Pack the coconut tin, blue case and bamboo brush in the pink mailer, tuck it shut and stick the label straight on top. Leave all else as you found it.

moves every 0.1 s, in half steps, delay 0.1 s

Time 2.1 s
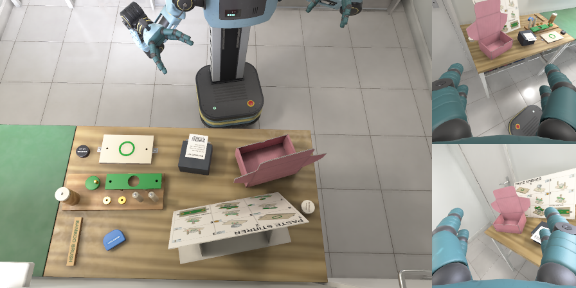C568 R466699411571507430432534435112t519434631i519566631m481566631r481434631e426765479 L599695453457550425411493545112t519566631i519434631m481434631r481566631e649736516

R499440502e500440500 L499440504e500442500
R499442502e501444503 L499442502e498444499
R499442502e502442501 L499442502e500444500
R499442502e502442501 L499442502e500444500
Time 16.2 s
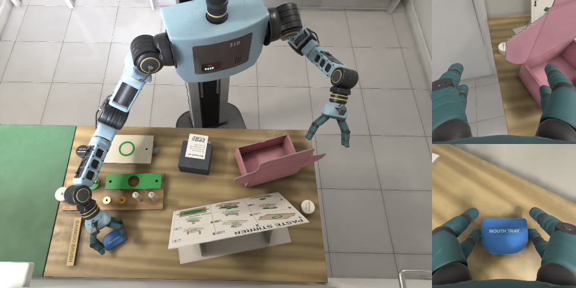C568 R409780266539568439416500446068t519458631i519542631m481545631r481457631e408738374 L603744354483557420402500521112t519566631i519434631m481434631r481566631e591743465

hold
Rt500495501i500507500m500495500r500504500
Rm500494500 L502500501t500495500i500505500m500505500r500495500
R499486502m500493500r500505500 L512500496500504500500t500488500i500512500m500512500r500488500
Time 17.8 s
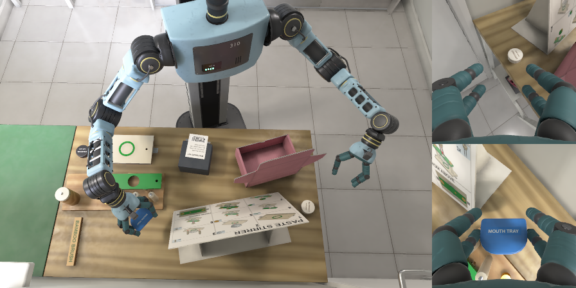C568 R444752283541585467438499422062t519461631i519539631m481543631r481456631e403732371 L616753320457564437417499556062t519540631i519462631m481462631r481538631e611733426

R619464592507468504500r500517499 L398534426490506505500
R621472594503470503500m500483499r500518499 L411532443490502505500
R618478596502470501500r500519499 L431528460492502506500
R619486598501472498500m500482499 L455518477
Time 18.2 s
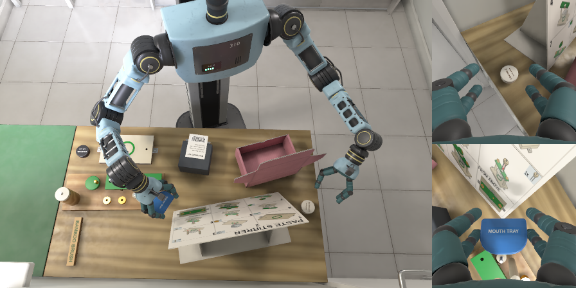C568 R462746296542587476451499413062t519461631i519539631m481543631r481456631e404732369 L601758308454561435419500558070t519543631i519457631m481457631r481543631e605736417

R619490598500472494500m500481499r500520499
R620496596501472492500r500521498
R620500596499472491500m500480498r500521498 L496502501
R621504594497472489500m500479498r500522498
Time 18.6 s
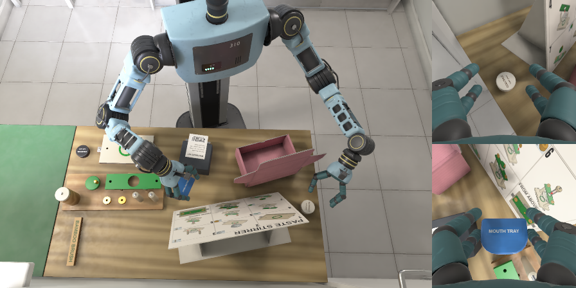C568 R480745311547587482464500407062t519461631i519539631m481543631r481457631e408736369 L597760306453559435419500559070t519543631i519457631m481457631r481543631e602738415

R623506593497472489500m500478498
R624510589498472487500m500477498r500523498
R627512586499472485500r500524497
R629514580497472482500m500476497 L499498502
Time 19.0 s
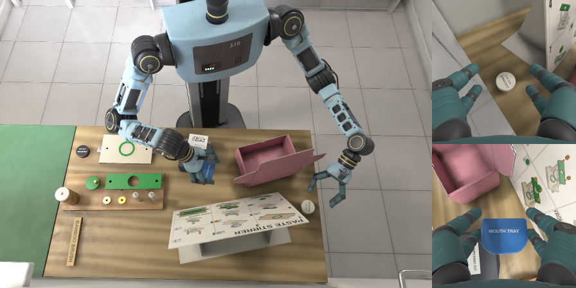C568 R499747325553584488478500402062t519461631i519539631m481543631r481457631e415740369 L597760306453559435419500559070t519543631i519457631m481457631r481543631e602738415

R631516577497472482500r500525497
R634518572499470483500m500475497r500526497
R636518566499470483500m500474497
R639518556499470483500m500474496r500527496
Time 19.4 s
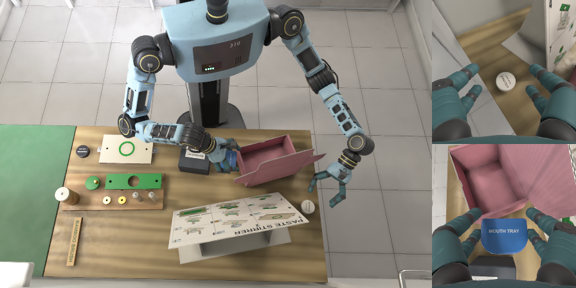C568 R520749337561579496493500400062t519461631i519539631m481543631r481457631e425745368 L597760306453559435419500559070t519543631i519457631m481457631r481543631e602738415

R644518549499468483500m500473496
R646518542501468484500m500472496r500528496
R647516534501468484500
R646514525501468485500m500471495r500529495
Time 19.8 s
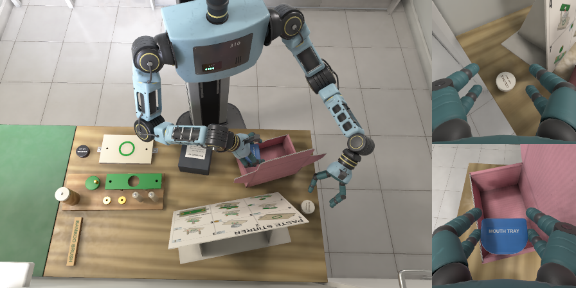C568 R542752344567574507509501400062t519461631i519539631m481543631r481457631e440747366 L597760306453559435419500559070t519543631i519457631m481457631r481543631e602738415

R639510518500468487500r500530495
R616508511499474489500m500470495
R588504508501480492500m500469495r500531495
R555502505500488494500r500531494
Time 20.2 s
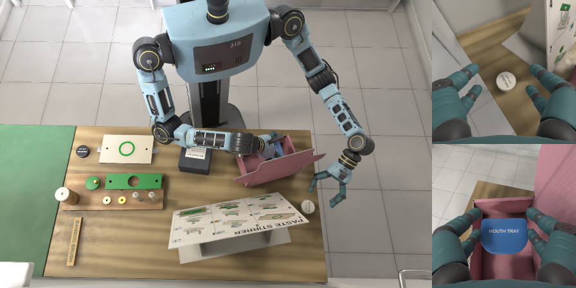C568 R563754347569570518525500403062t519461631i519539631m481543631r481457631e457745363 L598760306453559435419500559070t519543631i519457631m481457631r481543631e602738415

Rm500468494r500532494
R510500501
Rm500467494r500533494
hold
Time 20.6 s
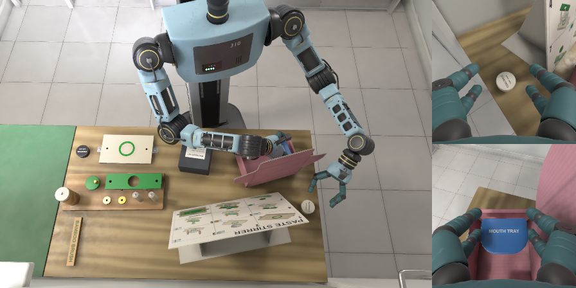C568 R568755348570568521529500404062t519461631i519539631m481543631r481457631e462743363 L597760306453559435419500559070t519543631i519457631m481457631r481543631e602738415

Rm500466493r500534493
Rm500465493r500535493
hold
R496498501m500464492r500536492
L496498501
R496500501m500463492r500537492
R496500501
Rm500462491r500538491
hold
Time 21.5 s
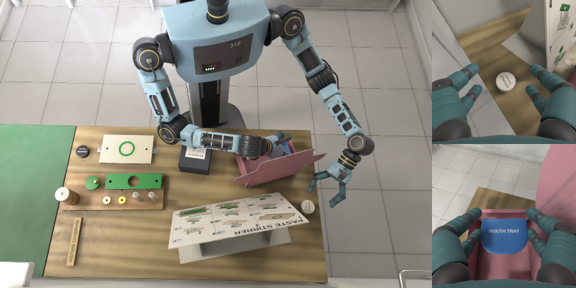C568 R568755347570568521529500404062t519461631i519539631m481543631r481458631e462743363 L597760306452559435419500559070t519543631i519457631m481457631r481543631e602738415

Rm500461491r500539491
Rr500539490
R497506503m500460490 L494502500
R498520506r500540490 L489514494
R499544508 L480532485
R498574506m500459490 L469556473
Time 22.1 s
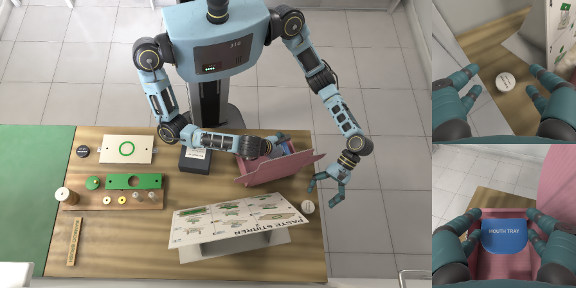C568 R568756348570568521529500404062t519461631i519539631m481542631r481458631e462744363 L596761306452559435419500559070t519543631i519457631m481457631r481543631e601738415

R499594504r500541490 L463572465
R497602503m500458490 L463580465
R497594503m500458489 L471576474t500489500i500510500m500510500r500490500
R495576503r500542489 L480566485t500488500i500512500m500512500r500488500
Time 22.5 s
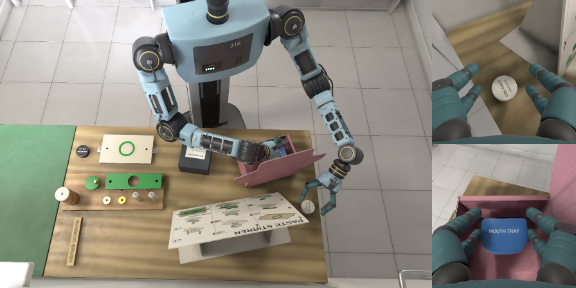C568 R568770348570568521529500404062t519461631i519539631m481542631r481458631e461746366 L592772300452559435419499559070t519543631i519457631m481457631r481543631e597739410

R497552503m500457489 L490546492t500488500i500511500m500511500r500488500
L494528498t500498500i500503500m500503500r500497500
R497514501t500488499i500512500m500467495r500533495 Lt500493499i500510498m500510498r500490498
Rt500487500i500513500m500469497r500530497 Lt500489497i500517496m500518496r500483496
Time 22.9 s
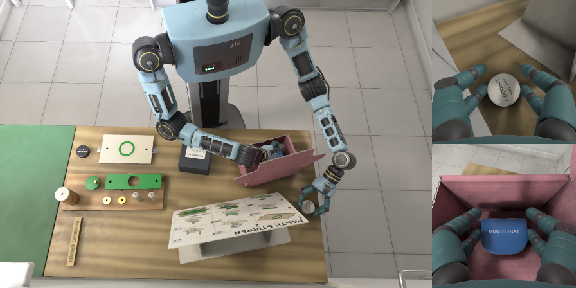C568 R568779348570568521529500404063t519461631i519539631m481542631r481458631e460748369 L590780299452559435419500559048t519531631i519468631m481467631r481533631e594740408

R497504501m500471498r500529498 Lt500485496i500522494m500523494r500477494
Rt500496500m500472498r500527498 L497500501t500491498i500515496m500521495r500479495
Rm500474498r500526498 Lt500507502i500490502m500503500r500497500
Rm500475498r500524498 Lt500511503i500485504m500504500
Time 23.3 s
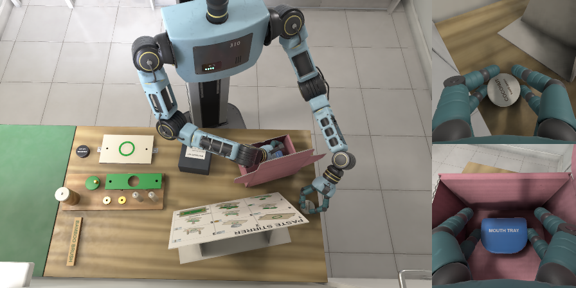C568 R568779348570568521529500404087t519448631i519551631m481543632r481457632e460748369 L590780299453559435419500559015t519518628i519487627m481469631r481531631e593740408

Rm500477498r500522499 Lm500505500r500496500
Rm500479499r500521499 Lm500506500r500495500
Rm500480499r500519499 Lm500507500r500494500
Rm500482499r500517500 Lm500508500
Rm500484499r500515500 L497500501m500509499r500493499
